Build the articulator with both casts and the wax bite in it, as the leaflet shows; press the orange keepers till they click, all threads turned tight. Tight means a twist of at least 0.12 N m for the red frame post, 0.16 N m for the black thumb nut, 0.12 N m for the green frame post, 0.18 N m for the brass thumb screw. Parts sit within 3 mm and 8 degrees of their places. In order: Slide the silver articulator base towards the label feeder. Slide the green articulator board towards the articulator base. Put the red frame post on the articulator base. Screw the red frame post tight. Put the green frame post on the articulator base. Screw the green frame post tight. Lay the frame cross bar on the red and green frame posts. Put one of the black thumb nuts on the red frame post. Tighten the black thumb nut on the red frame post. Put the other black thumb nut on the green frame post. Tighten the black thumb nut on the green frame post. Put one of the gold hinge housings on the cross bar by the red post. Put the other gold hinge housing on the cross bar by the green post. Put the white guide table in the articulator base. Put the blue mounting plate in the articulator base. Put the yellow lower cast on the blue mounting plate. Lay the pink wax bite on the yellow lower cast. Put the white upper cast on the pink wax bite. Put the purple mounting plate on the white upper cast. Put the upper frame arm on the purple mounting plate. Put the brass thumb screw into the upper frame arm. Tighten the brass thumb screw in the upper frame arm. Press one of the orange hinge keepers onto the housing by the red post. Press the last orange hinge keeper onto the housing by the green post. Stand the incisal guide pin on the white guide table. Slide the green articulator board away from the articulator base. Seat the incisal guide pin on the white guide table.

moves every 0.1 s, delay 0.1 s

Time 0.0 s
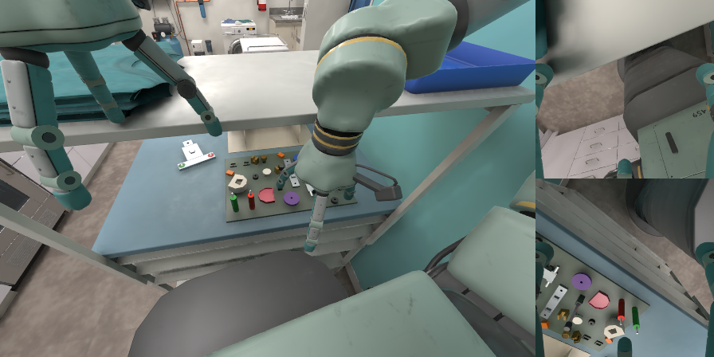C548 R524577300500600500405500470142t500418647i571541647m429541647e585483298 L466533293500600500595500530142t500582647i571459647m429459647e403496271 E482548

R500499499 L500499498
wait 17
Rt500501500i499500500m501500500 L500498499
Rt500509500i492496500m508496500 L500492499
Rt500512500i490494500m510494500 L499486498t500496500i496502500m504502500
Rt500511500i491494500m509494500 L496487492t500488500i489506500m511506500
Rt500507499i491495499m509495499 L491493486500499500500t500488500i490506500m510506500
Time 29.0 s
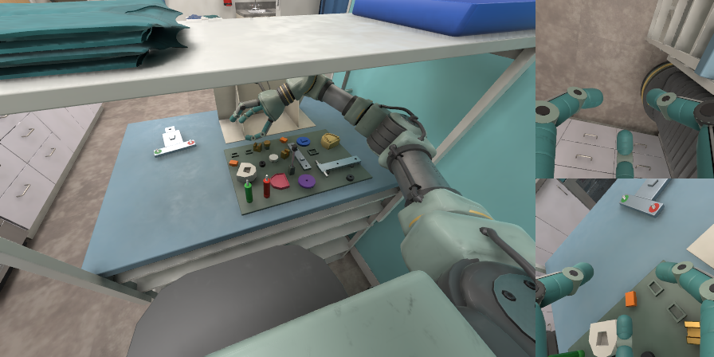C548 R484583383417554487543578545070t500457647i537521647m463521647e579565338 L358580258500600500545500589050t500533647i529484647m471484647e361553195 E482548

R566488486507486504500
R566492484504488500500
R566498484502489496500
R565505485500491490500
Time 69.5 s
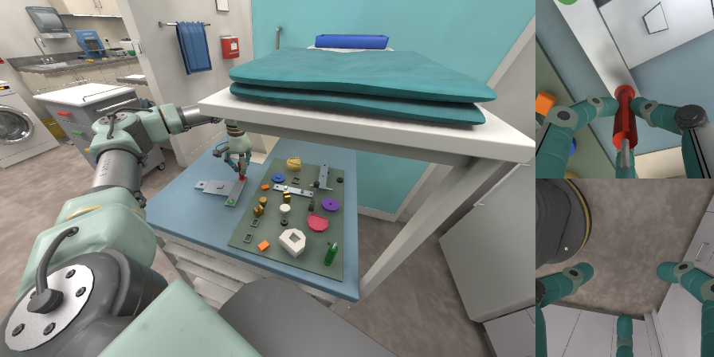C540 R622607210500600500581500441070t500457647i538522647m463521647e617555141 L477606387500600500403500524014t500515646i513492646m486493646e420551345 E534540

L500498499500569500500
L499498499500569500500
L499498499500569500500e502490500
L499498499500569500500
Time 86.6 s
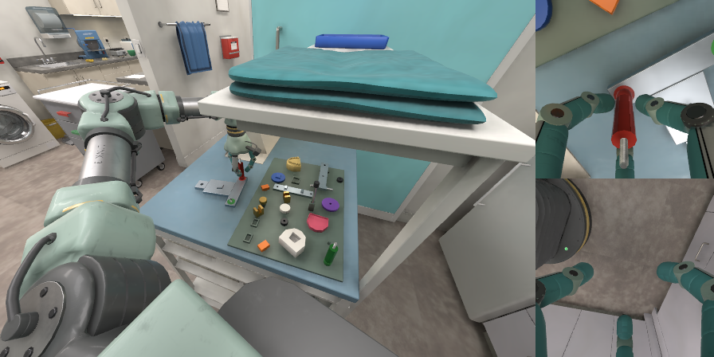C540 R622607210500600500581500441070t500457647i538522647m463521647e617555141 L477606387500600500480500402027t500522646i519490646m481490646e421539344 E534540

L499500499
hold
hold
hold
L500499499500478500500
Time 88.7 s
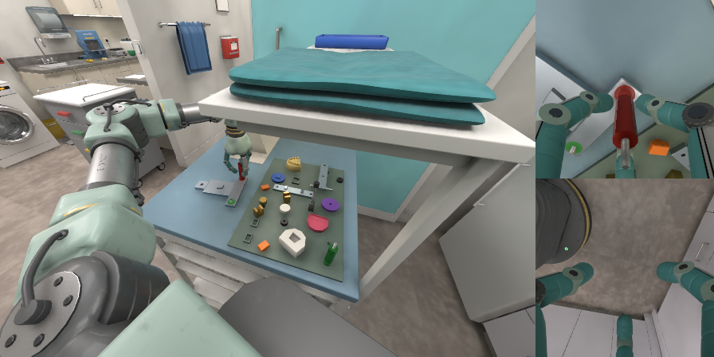C540 R622607210500600500581500441070t500457647i538522647m463521647e617555141 L477607387500600500543500590028t500522646i519489646m481489646e420546345 E534540

L499499499500431500500
L500499499500431500500
L500499499500430500500
L500498499500430500500
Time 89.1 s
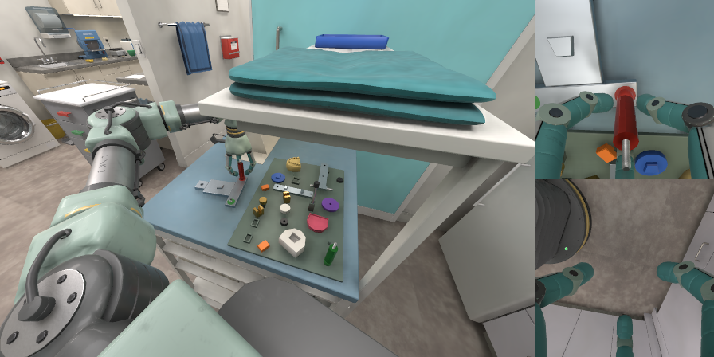C540 R622607210500600500581500441070t500457647i538522647m463521647e617555141 L477607387500600500465500594028t500522646i519489646m481489646e420548345 E534540

L499498500500431500500
L499498499500431500500
L499499499500431500500
L499499499500430500500e502503501
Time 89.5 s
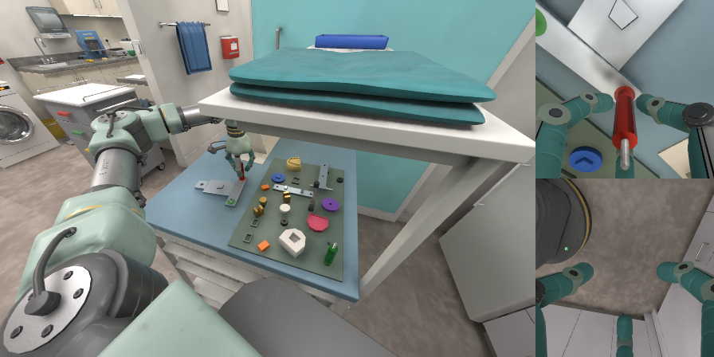C540 R622607210500600500581500441070t500457647i538522647m463521647e617555141 L477607387500600500408500540028t500522646i519489646m481489646e420550346 E534540

L499499499500430500500t500497500i496502500m504502500
L500499500500431500500t500489500i491505500m509505500
L500499499500435500500t500496498i494503497m506503497
L500499499500453500500t500499500i498501500m502501500
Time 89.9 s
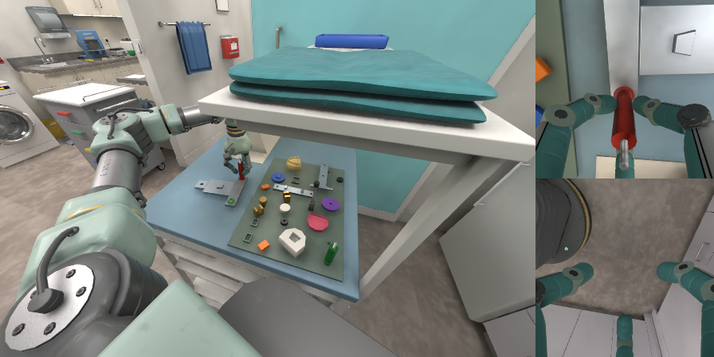C540 R622607210500600500581500441070t500457647i538522647m463521647e617555141 L477606387499600500408499462017t500516646i515492647m485491647e420551346 E534540

L499499499500474500500t500495498i493503497m507505497
Lt500487495i483509491m516510491
Lt500483492i478512486m522514486
hold
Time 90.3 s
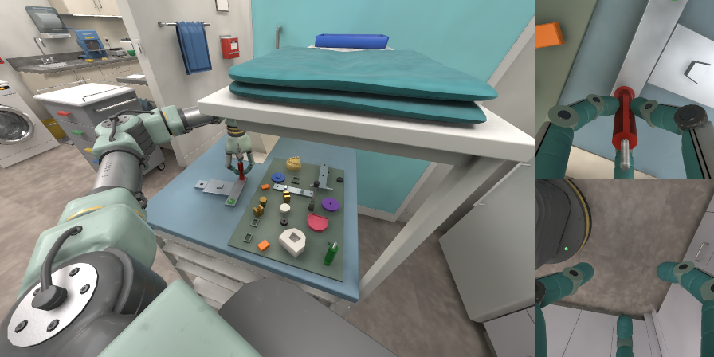C540 R622607210500600500581500441070t500457647i538522647m463521647e617555141 L477607387499600500424499435014t500515646i513493646m487491646e420553346 E534540

Li478512486m521514486
L499498499500512500500t500484491m522514485
L499498499500534500500t500483491i477512485
L499498499500554500500
L499498499500566499500t500482490i476513484m524515483
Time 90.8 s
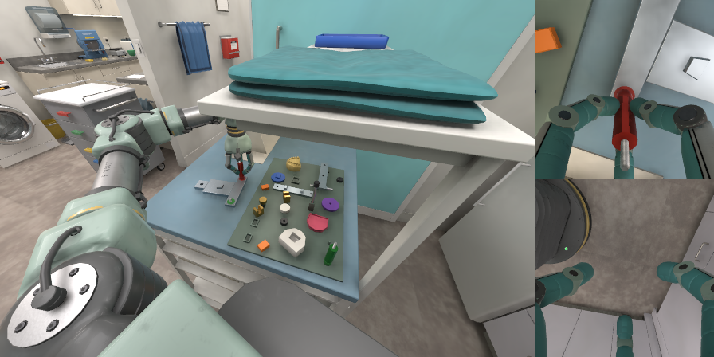C540 R622607210500600500581500441070t500457647i538522647m463521647e617555141 L477607387499600500417499445013t500514646i513493646m487492646e420552346 E534540

L499498499500569499500
L499498499500570500500m524514483
L500498499500570500500
L500498499500570500500
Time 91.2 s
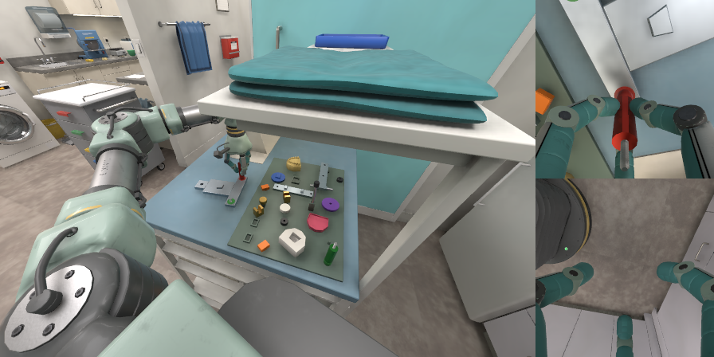C540 R622607210500600500581500441070t500457647i538522647m463521647e617555141 L477607387500600500402500518013t500514646i512493646m487492646e420551345 E534540

L500498499500570500500
L500498499500570500500
L500498499501570500500
L500498499500570500500e502491500
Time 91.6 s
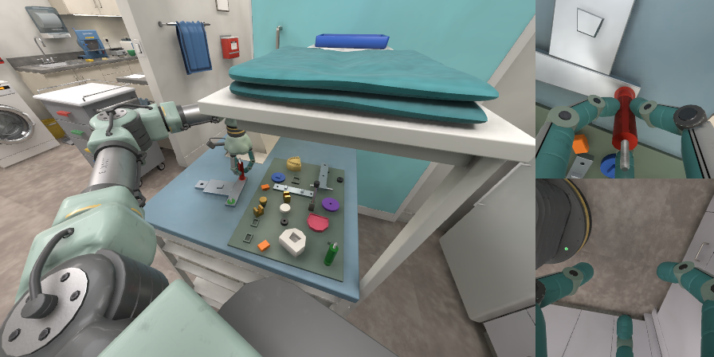C540 R622607210500600500581500441070t500457647i538522647m463521647e617555140 L477607387500600500446500584013t500514646i512493646m487492646e420549345 E534540

L499498499500571500500
L499498499500571500500
L499498499500570500500
L499498498500570500500
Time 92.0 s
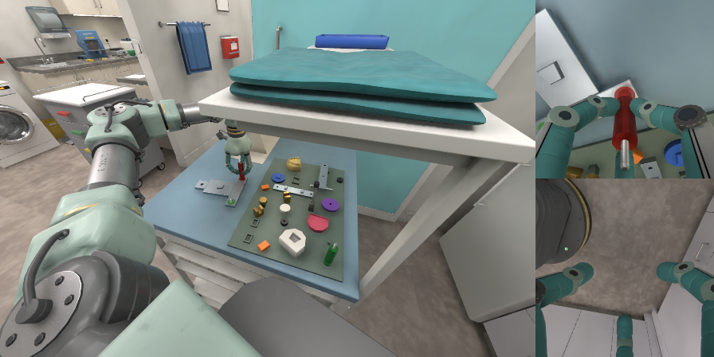C540 R622607210500600500581500441070t500457647i538522647m463521647e617555140 L477607387500600500524500597013t500514646i512493646m487492646e420546345 E534540

L499498498500570500500
L499498498500570500500
L499498499500570500500i478514484m525513483
L499498499500570500500
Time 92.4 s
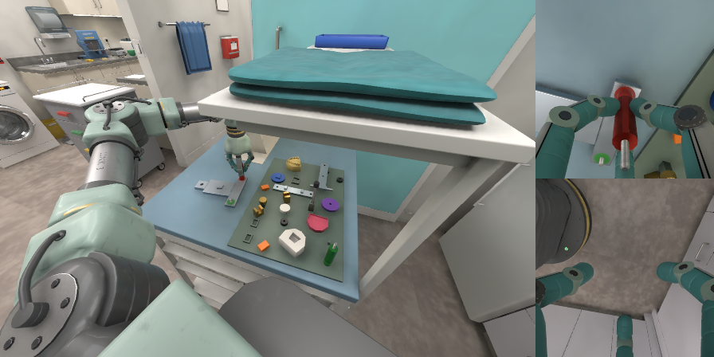C540 R622607210500600500581500441070t500457647i538522647m463521647e617555140 L477607386500600500587500550013t500514646i512493646m487492646e420545345 E534540

L499498499500570500500
L499498499500570500500e502491499
L499498499500571500500
L499498499500571500500i480516485m528509483
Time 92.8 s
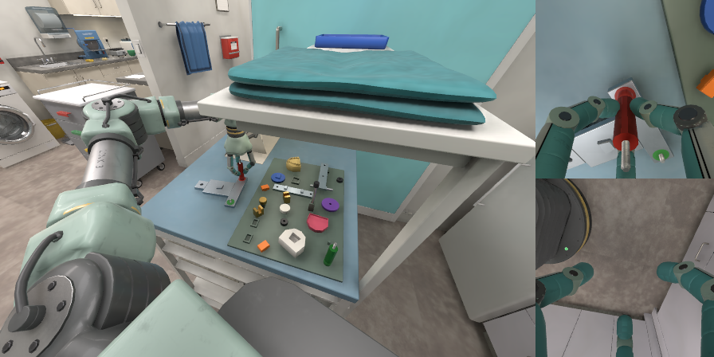C540 R622607210500600500581500441070t500457647i538522647m463521647e617555140 L477607386500600500596500472013t500514646i511492645m485494646e420543345 E534540

L499499499500493500500i483517486m530506483
Li486519486
Lt499482490i487520487m533503482
hold
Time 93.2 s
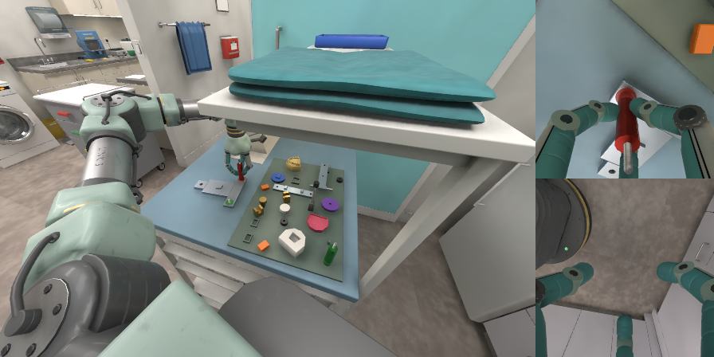C540 R622607210500600500581500441070t500457647i538522647m463521647e617555141 L477607386500600499582500442013t500514646i508491645m483495646e420542345 E534540

Lt499482489i482518485
hold
L500498500500506500500
L500499500500511500500
